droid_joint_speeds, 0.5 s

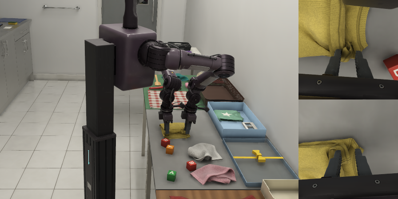R joints 84 26 -124 101 -50 -8 7, 385 -88 841, -3 10 -99, -44 -90 -7, 26. L joints 75 -1 -118 100 -69 -25 166, 286 -34 842, 9 4 -100, -44 -90 -7, 26. Torso joints 827. Base. Camera -767 -1428 1705, 52 78 -37, 84 -54 4

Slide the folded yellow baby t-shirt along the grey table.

[0.13, 0.01, 0.09, 0.11, -0.19, 0.08, 0.12, 0.73, 0.10, 0.10, 0.14, 0.20, -0.09, 0.06, 0.07, 0.72, 0.000, 0.000, 0.000, 0.000]
